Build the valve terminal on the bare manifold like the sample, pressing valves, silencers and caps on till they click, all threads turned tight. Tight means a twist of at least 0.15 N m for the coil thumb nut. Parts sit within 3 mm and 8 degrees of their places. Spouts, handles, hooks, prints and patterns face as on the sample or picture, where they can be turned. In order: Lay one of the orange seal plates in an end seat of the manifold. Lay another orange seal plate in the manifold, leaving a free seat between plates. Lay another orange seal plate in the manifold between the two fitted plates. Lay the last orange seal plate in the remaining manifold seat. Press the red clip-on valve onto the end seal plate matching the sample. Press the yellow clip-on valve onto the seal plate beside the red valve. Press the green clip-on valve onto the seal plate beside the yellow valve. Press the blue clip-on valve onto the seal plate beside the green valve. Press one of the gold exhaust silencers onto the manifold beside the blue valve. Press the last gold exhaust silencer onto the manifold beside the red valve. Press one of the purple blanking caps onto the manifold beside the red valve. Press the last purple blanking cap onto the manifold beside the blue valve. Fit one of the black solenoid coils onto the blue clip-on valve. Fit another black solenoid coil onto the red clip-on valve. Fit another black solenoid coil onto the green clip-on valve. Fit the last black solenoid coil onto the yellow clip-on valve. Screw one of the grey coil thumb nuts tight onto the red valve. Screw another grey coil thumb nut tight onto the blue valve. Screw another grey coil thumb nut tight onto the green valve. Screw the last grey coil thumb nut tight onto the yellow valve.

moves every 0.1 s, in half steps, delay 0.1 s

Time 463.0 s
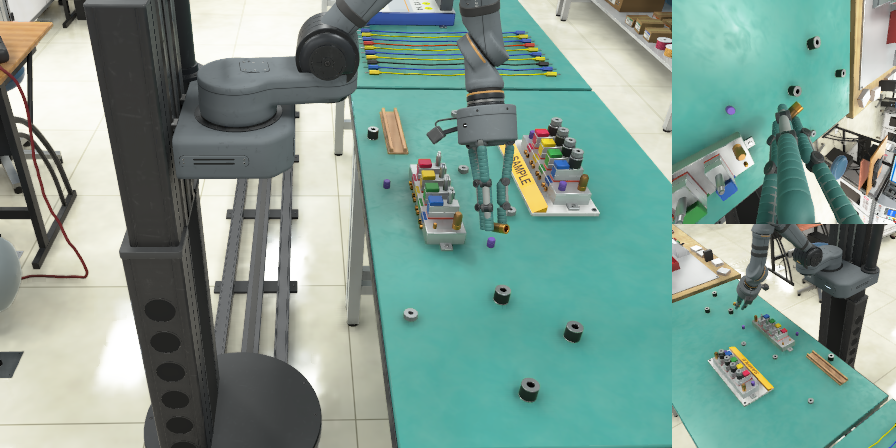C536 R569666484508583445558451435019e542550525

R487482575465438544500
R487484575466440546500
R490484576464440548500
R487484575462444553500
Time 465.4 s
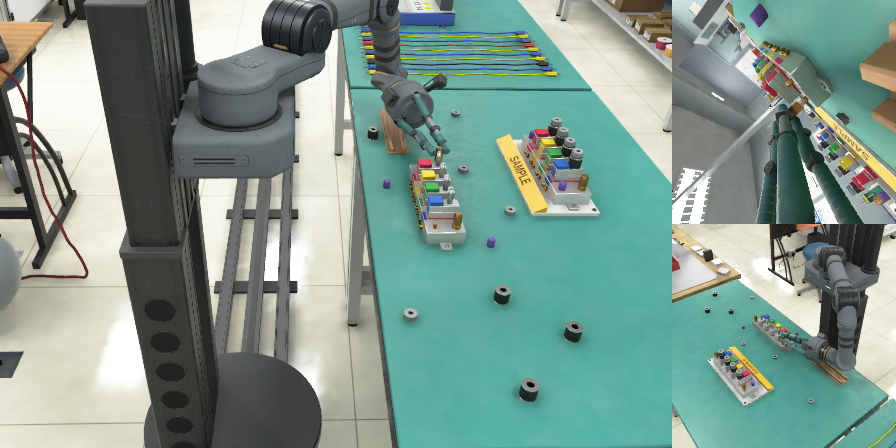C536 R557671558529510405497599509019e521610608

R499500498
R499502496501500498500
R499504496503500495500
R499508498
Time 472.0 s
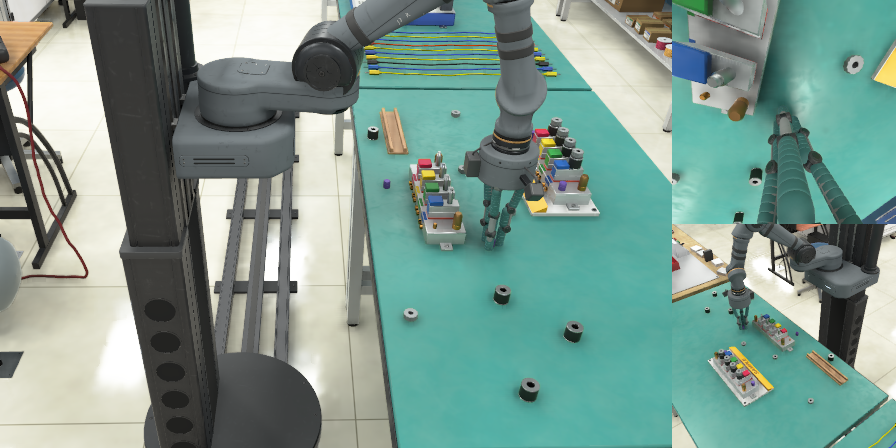C536 R575687497500600500547500588014e551559502

hold
R500500500500500500495
hold
hold
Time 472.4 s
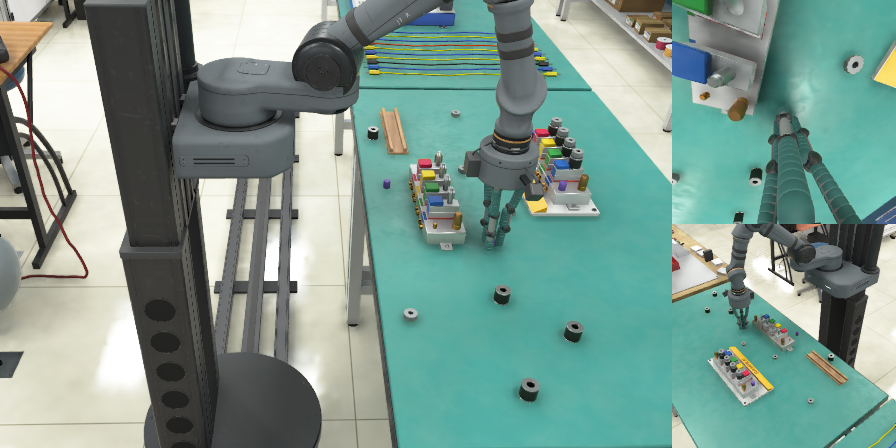C536 R575687496500600500547500588013e551559502

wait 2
R500480500
R499456502500504500500
R495430510501512502500
R489416520501522502500
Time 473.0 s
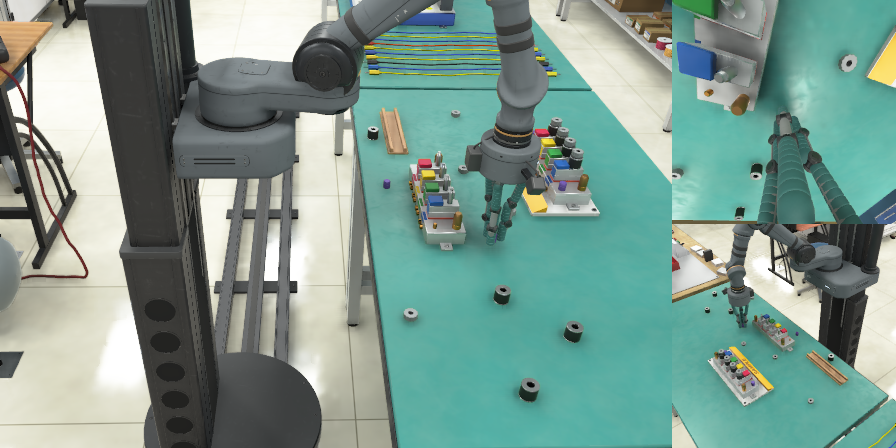C536 R575682497500600500548500587013e548556503

R481422539501542502500
R471434557501564502500
R468452568501576502500
R468466572500580500500
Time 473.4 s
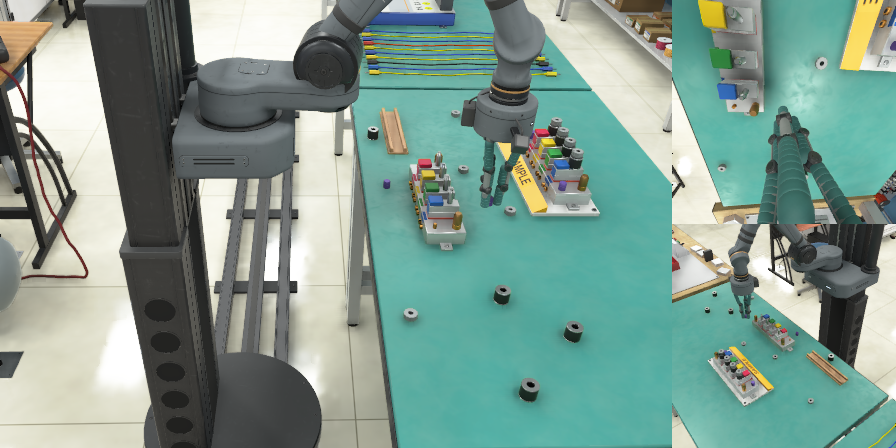C536 R571666504500600500573500569013e535545510

R466474573500582500500
R465478571501582502500
R465484571502582501500
R467488571502582501500
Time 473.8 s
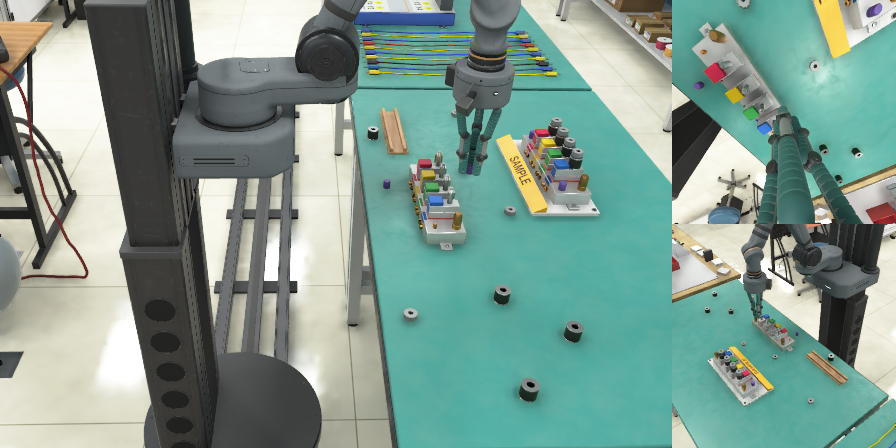C536 R564659520500600500599500515013e526540522

R467490571501582502500
R465492571501582502500
R465496571500582500500
R465500571500582500500
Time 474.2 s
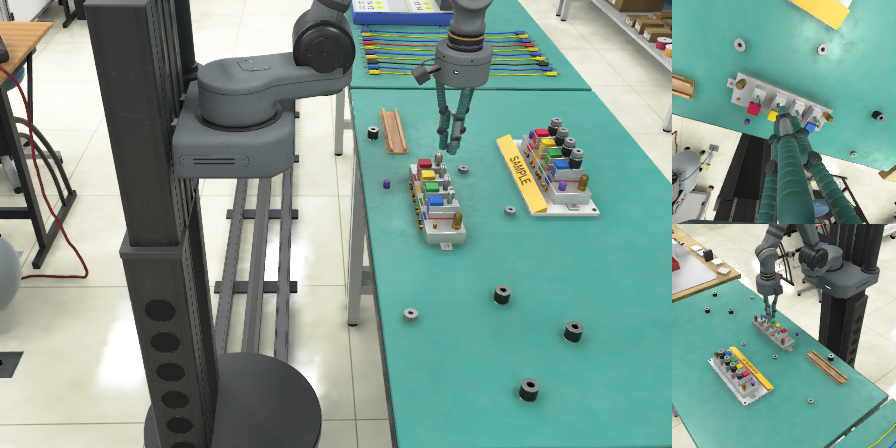C536 R557657535500600500589500455013e518538533

R467510571502580499500
R470522566502576499500
R474542552501562502500
R482558537500544500500
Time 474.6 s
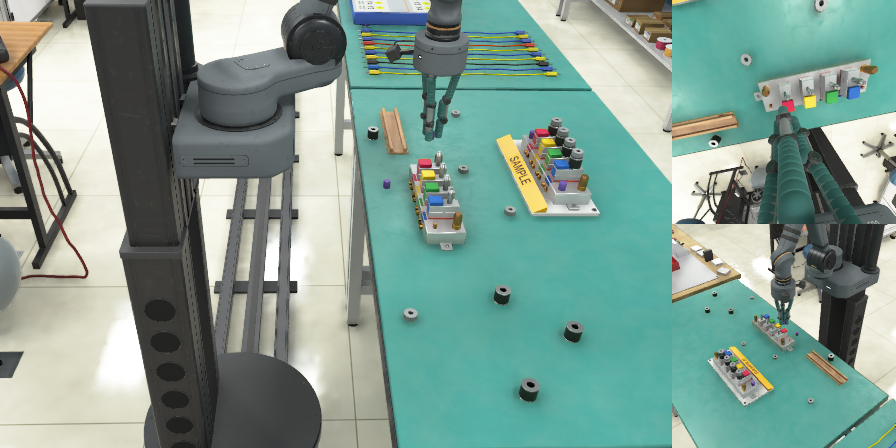C536 R549659550500600500549500413013e513538544

R492564521502526499500
R497556509502512499500
R501542502
R500530500
